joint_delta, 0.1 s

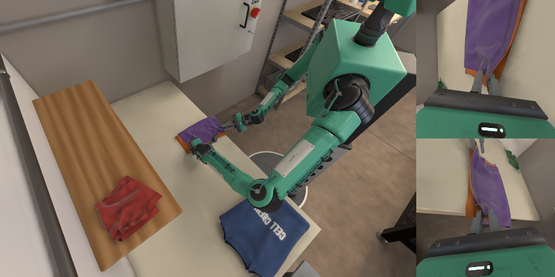R joints 13 20 -71 98 -39 -52 18, 479 30 814, 83 29 -47, 56 -39 73, 14. L joints 38 48 -73 86 69 -18 -98, 624 225 816, 52 -52 -67, -56 39 -73, 15. Torso joints 781. Base. Camera 405 824 1776, 13 -57 -81, -96 -29 5

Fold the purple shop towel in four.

R493508496516506494491503 L493515500513500505500500 B500500500
